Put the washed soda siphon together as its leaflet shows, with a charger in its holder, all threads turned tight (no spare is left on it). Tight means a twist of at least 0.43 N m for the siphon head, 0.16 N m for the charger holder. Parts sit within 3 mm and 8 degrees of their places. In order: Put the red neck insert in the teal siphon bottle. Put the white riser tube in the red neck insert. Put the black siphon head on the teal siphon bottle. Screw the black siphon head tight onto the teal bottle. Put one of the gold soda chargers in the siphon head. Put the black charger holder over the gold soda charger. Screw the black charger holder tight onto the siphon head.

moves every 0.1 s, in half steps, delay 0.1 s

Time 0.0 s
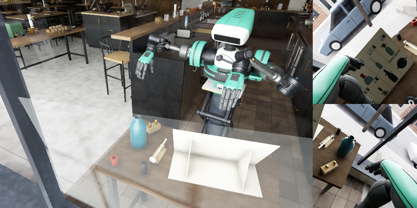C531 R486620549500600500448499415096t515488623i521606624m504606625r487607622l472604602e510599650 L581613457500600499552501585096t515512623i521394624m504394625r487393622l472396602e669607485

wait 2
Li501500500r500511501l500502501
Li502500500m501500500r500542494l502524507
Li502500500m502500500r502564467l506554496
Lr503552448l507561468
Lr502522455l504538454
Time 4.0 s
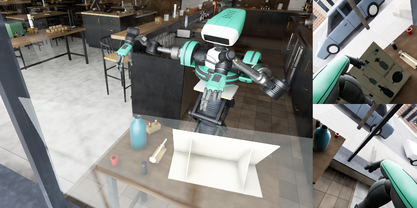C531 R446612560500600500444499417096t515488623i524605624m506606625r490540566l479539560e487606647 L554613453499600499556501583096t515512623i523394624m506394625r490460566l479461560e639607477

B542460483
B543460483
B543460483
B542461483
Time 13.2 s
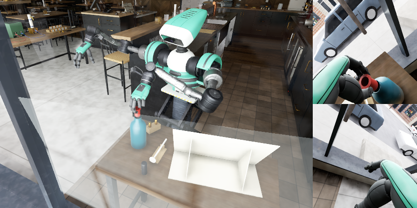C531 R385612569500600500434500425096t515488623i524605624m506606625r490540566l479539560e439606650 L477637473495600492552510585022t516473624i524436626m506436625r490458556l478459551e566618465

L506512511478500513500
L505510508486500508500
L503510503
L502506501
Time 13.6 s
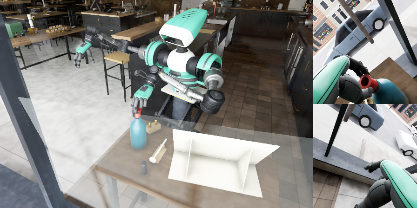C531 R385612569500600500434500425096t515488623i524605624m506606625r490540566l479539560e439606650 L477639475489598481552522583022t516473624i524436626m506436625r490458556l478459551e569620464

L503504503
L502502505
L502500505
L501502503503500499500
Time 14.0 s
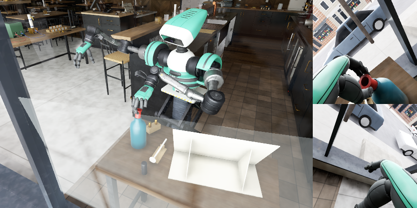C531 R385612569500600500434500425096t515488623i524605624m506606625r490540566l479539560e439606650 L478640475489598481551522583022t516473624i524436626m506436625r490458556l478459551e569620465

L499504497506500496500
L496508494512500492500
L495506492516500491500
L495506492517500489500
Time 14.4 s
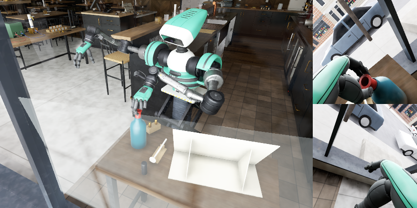C531 R385612569500600500434500425096t515488623i524605624m506606625r490540566l479539560e439606650 L477641474493599488552514584022t516473624i524436626m506436625r490458556l478459551e568621465

L495506492517500489500
hold
L499500497
hold
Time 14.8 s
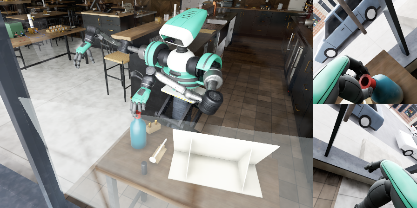C531 R385612569500600500434500425096t515488623i524605624m506606625r490540566l479539560e439606650 L477642474498600496553505585022t516473624i524436626m506436625r490458556l478459551e566621465

hold
L501506496501500498500t500488497i498508498r500499499
L502514494t500491498i498506499m500504499
L501518496t500497500i500502500m500501500r500499500
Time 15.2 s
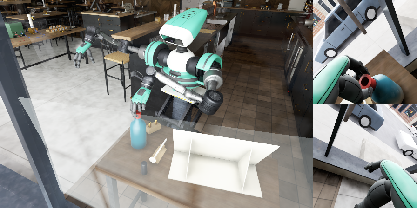C531 R385612569500600500434500425096t515488623i524605624m506606625r490540566l479539560e439606650 L477643473499600496553504585022t515473624i524436626m506436625r490457556l478459551e567621465

L501516498501500498500t500501500i501500500m500499500r500501500
L501510498i501499500m500499500
L501506498t500501500i500498500m500498500
L502506501t500502499i500497499m500497500
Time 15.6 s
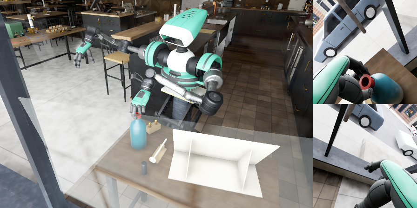C531 R385612569500600500434500425096t515488623i524605624m506606625r490540566l479539560e439606650 L477645473500600496553503585026t515475624i525434626m506435625r490458556l478459551e567622465

L502508501t500505500i500493500m500491501r500500502l500501501
Lt500511500i500489500m500485501r500500504l500501503
L501508498i499491500m500483501r500499505
L501508498t500504500m500484501r500501506l501501506
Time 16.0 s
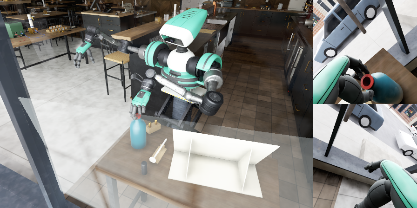C531 R386612569500600500434499425096t515488623i524605624m506606625r490540566l479539560e439606650 L477646473499600496553504585044t515484624i524424626m506427623r490458560l478460553e567622465

L501508498m500487502r500500504l501500504
L499492497m500497501e501490498
L500472500t500499500m500505501r500500502l500500502e497482497
L501452503m500507500e493476497
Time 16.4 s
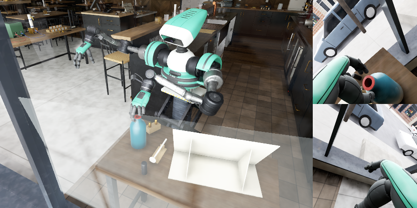C531 R385612568500600500434500425096t515488623i524605624m506606625r490540566l479539560e439606650 L477645472500600496553503585049t515484624i524423625m506418625r490459564l479460557e567621465

L501444503
L500456500r500501501l500500501
hold
hold
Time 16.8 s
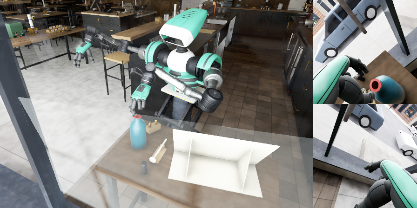C531 R385612569500600500434500425096t515488623i524605624m506606625r490540566l479539560e439606650 L477637473500600496553503585047t515484624i524423625m506422625r490460566l478460559e566618465

Ll501501501
hold
R502494501 L499494502
R501484503e504476506 L499484502499500502500e495504507
R501468503e512446513 L502468501e494500515
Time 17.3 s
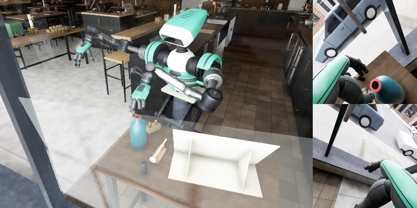C531 R386611569500600500434500425096t515488623i524605624m506606625r490540566l479539560e439604650 L477636473500600496553504585047t515484624i524423625m506422625r490460566l479461560e565618465

R501452503e520412521 L504454501e495488519
R504446501e524392520 L504444501e492478521
R501444503e520404514 L502448501e493476519
R500452500e514426508 L500454500e495474518
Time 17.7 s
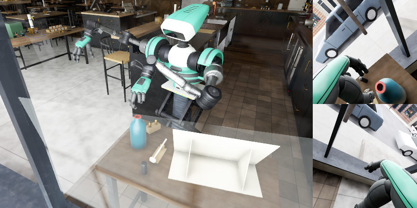C531 R386601569499600500434499425096t515488623i524605624m506606625r490540566l479539560e443585654 L478625473499600496553504585047t515484624i524423625m506422625r490460566l479461560e564614469

R498458499e510438506 L498458499e498470516
R498460499e509440505 L498458499e501468515
R500454500e509436505 L500454500e499466514
R501454498e507440503 L501456503e499468514
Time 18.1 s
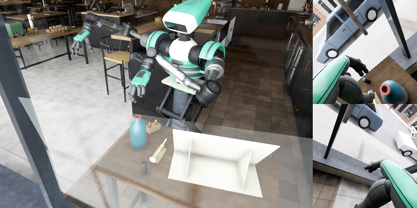C531 R386592569500600500434500425096t515488623i524605624m506606625r490540566l479539560e445572655 L477616473499600496553504585047t515484624i524423625m506422625r490460566l479461560e563608472

R500456500e506444502 L502458501e499470514
R498460499e506446502 L501462498e499472514
R498460499e506446502 L499460497e496472516
R499458497e504446501 L498458499e493474517
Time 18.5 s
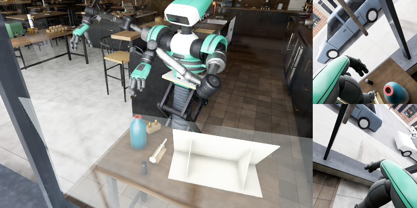C531 R386583569500600500434500425096t515488623i524605624m506606625r490540566l479539560e446561655 L477608473499600496553504585047t515484624i524423625m506422625r490460566l479461560e563602475

R501462498e502452501 L500464500e495478519
R500474500e501464503 L500476500e496486520
L500492500501500498500e496500516
Le494508510
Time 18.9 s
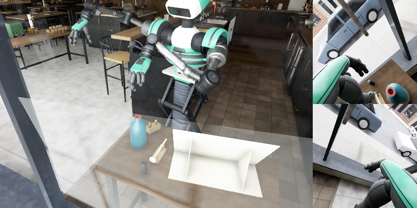C531 R386578569499600500434499425096t515488623i524605624m506606625r490540566l479539560e446553655 L477602473499600496553504585047t515484624i524423625m506422625r490460566l479461560e562599478

hold
hold
hold
L502496501
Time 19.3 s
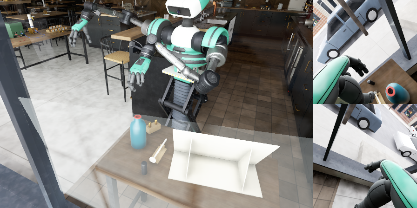C531 R385578569500600500434499425096t515488623i524605624m506606625r490540566l479539560e446553655 L477603473500600496553503585047t515484624i524423625m506422625r490460566l479461560e561600479

R517494507t500505501i500491501m500494500 L509512493499492502500t500495500i500505500m500506500
R544490519t500511501i500486501m500489500 L522542481504474501500t500490500m500510500
R565490525500498500500t500511501i500486500m500488500 L531564471506462502500t500494500i500505500m500505500
R570492525500496500500t500512500i500489500m500488500e470660471 L531566471506456502500t500496500i500505500m500505500
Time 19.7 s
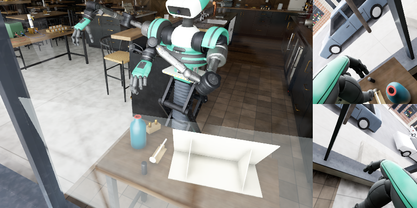C531 R392577572499600499434499425082t515497624i524592625m506596625r490540566l479539560e445567657 L480610470499600499540502592033t515477624i524428625m506430625r490460566l479461560e564604480

R563498527t500512500i500488500m500488500e483630466 L528562472504456501500t500497500i500505500
R559506531t500513500i500488500m500488500 L526560472504456501500i500501499m500503499l500500499
R570514523503498499500t500512500i500495500m500488500 L531568469506448502500t500499500i500502500m500501500e513520510
R591532503503496499500t500504500i500496500m500495500 L538588463509432504500t500499500m500501500e519502496
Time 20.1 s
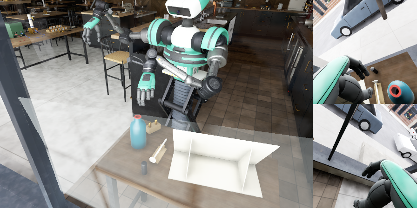C531 R405578577499600499436499423054t515512624i524579625m506582625r490540566l479539560e443590651 L486623464497600502509499600028t515474624i524431625m506433625r490460566l479461559e567610482

R593548472503494499500t500503500m500496500 L545604457509416504500t500494499i500504500m500503500r500500499l500500499e521484485
R572558429503494499500i500498500 L548608454509410504500t500499500i500501500m500501500r500500501l500500501e513482484
R549560401501492498500t500511499i500495500m500494499r500500498l500500498 L545608455511410504500m500499500r500500501l500500501e503500497
R531558392t500501500i500499500m500499500r500500499l500500499 L543608457511414504500e497520514
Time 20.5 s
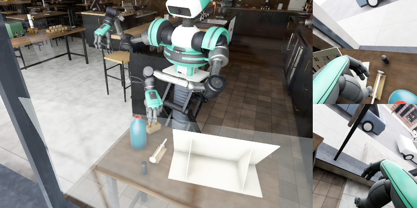C531 R420589566499600500439499421046t515516624i524576625m506577625r490540566l479539560e444594649 L495645456492599506452491587024t515472624i524433625m506434625r490460566l479461560e570608480

R524556394498494499500t499500500i500501500e472480461 L541610460511418504500e491532524
R523554391498494499500t500497500r500500501l500500501e469526419 L546616460509422504500t500501500e489534528
R529554382498492499500t500499500e472558390 L542614465507434503500e488532525
R533554377497494501500 L531592471504460501500
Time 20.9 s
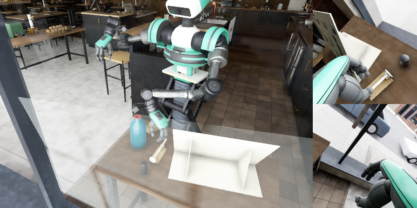C531 R425600544500600500442500418046t515517624i524577625m506577625r490540566l478539559e438596636 L503667448485599507415484550026t515473624i524433625m506432625r490460566l478461560e568614485

R536556379497494501500 L517562483502484501500
R541556383497494501500 L507528492
R547556390
R554556394499496502500
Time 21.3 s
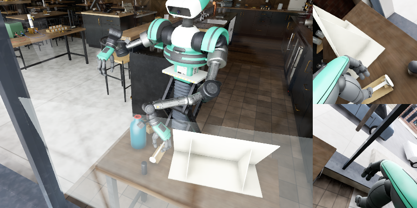C531 R433611521500600500445500416046t515517624i524577625m506577625r490540566l478539560e438604615 L505676445484599507411483543026t515474624i524433625m506432625r490460566l478461560e568616486

R557552404
R550540427498498499500
R537528454
R519512479
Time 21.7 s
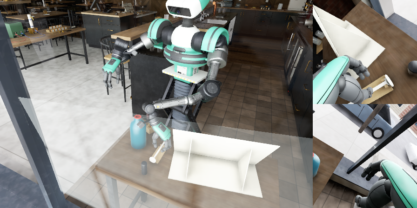C531 R443620506500600500447500415046t515517624i524577625m506577625r490540566l478539560e441609602 L505676445484599507411483543026t515474624i524433625m506432625r490460566l478461560e568616486

hold
hold
hold
R500500500 L487528506
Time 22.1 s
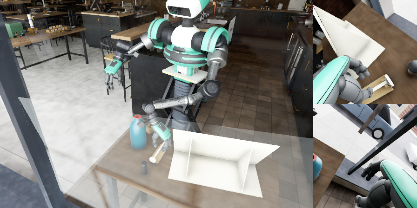C531 R443620505500600500447500416046t515517624i524577625m506577625r490540566l478539560e442609601 L505676445484599507412483543026t515474624i524433625m506432625r490460566l478461560e568616486

L477554510499500502500
L480558512
L492540505
L500526500
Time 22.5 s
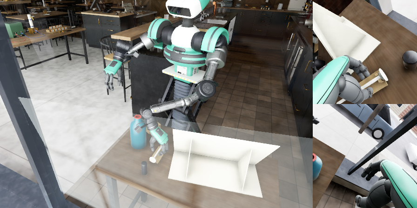C531 R443620505500600500447500415046t515517624i524577625m506577625r490540566l478539560e442609601 L501685447484598507412482543026t515474624i524433625m506432625r490460566l478461560e563618490

L502516501t500498500i500502500m500502500
L500508500t500495500i500505500m500505500
L500502500
Lt500496500i500505500m500505500
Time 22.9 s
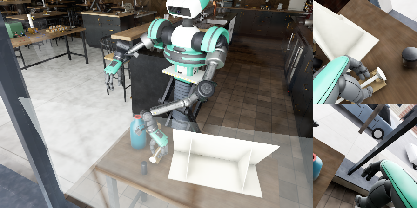C531 R443620505500600500447500415046t515517624i524577625m506577625r490540566l478539560e442609601 L501688447484598507412482543018t515470624i524437625m506436625r490460566l478461560e562618490

Lt500496500i500505500m500505500
Lt500496500i500505500m500505500
Lt500496500i500505500m500505500
Lt500496500i500505500m500505500
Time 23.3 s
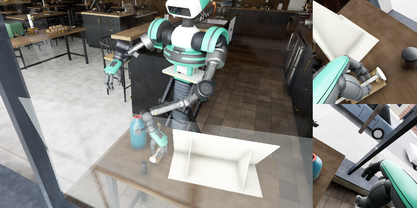C531 R443620505500600500447500415046t515517624i524577625m506577625r490540566l478539560e442609601 L502688447484598507412482543008t515465624i524442626m506442625r490460566l478461560e562618490

Lt500496500i500505500m500505500
Lt500499500i500501500m500501500
Lt500493497i499503498m500502498r500500499l500500499
Lt501487495i498505497m500505497r500500497l501500497
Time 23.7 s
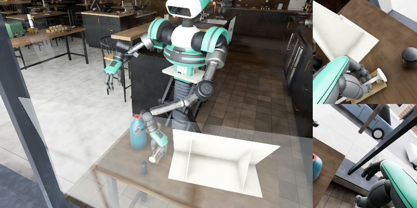C531 R443620505500600500447500415046t515517624i524577625m506577625r490540566l478539560e442609601 L502687447484598507412482543006t515465625i524444626m506444626r490460566l478461560e562618490

Lt501484494i498508497m500507496
Lr500500497l501499497
Lr500500497l501499497
Lt502486495m499507497r500500497
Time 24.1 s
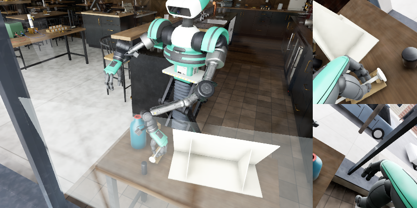C531 R443620505500600500447500415046t515517624i524577625m506577625r490540566l478539560e442609601 L501688447484598507412482543004t515463624i524445625m507444625r490460562l479460556e562618490

Lr500500497l500500498
Lr500500497l500500498
R515494495500510500500 L500494500
R540484485500528500500 L500488500r500499497l500499498
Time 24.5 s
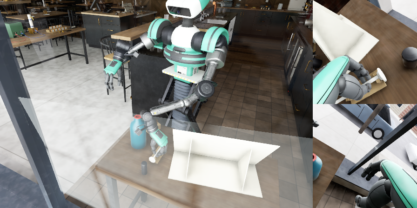C531 R444620505500600500445500417046t515517624i524577625m506577625r490540566l478539560e442610600 L501687447484598507412482543004t515463624i524445626m506445625r490460559l479460553e562618490

R568482473500550500500 L500474500
R589490464500570500500 L500460500
R596498462498574499500e532468390 L500448500498502506500r499499499l500499499
R591504465500566500500e497400409 L499446502495510513500e547498479
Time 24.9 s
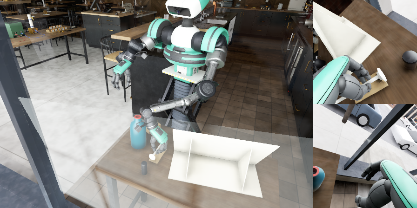C531 R460618498501600499416500446046t515517624i524577625m506577625r490540566l478539560e449609582 L501680447483598506412482544004t515463624i524445626m506445625r490459557l479459552e565618488

R575508471500556500500e480354424 L500444506492516521500e562500479
R560508478502548501500e497364430 L496438511488522530500r500498499e578502481
R555508481500530500500e518414443 L491418518484532545500e605502483
R548506482500514500500e525458458 L489402524479544560500e626498485
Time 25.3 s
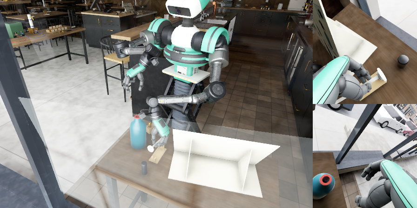C531 R473620493499600499403499475046t515517624i524577625m506577625r490540566l478539560e448585568 L500667449463593502425469558004t515463624i524445626m506445625r490457556l478458551e580618485

R531502491e515486478 L485396527476550568500e636490493
Re505496491 L483402528473550569500e630482501
L478408528472550571500e621474508
L476410529472552571500
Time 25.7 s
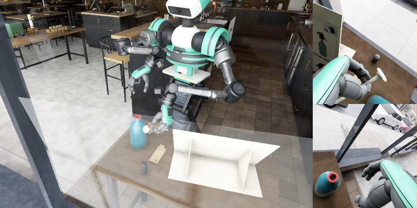C531 R477620492499600499403499477046t515517624i524577625m506577625r490540566l478539560e450583565 L495647454427568506467458584004t515463624i524445626m506445625r490457556l478458551e606615484

R498500499 L474410528474552572500
L472410528474552572500
L468410528474552572500
L462406532472550571500
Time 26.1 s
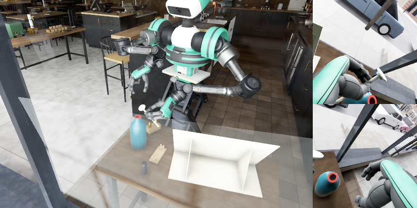C531 R477620492499600499403499477046t515517624i524577625m506577625r490540566l478539560e450583565 L489627462409531527518471594004t515463624i524445626m506445625r490457556l478458551e620609487

L453400538472550571500
L452410541476544562500
L459448533484528541500
L471488525495512519500
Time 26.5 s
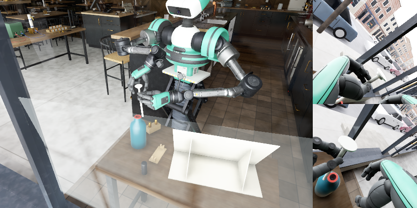C531 R477620492499600499403499477046t515517624i524577625m506577625r490540566l478539560e450583565 L480610470414501551551500586004t515463624i524445626m506445625r490457556l478458551e616608484

L484504513
L496502505
hold
hold
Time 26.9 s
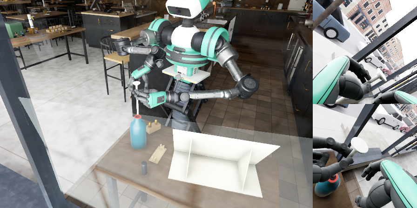C531 R477620492499600499403499477046t515517624i524577625m506577625r490540566l478539560e450583565 L478610472415499552552501585004t515463624i524445626m506445625r490457556l478458551e614610485

hold
hold
L498504499501500503500
L500508500503500503500t502487496i499507497
L500516500t502488496m499506497
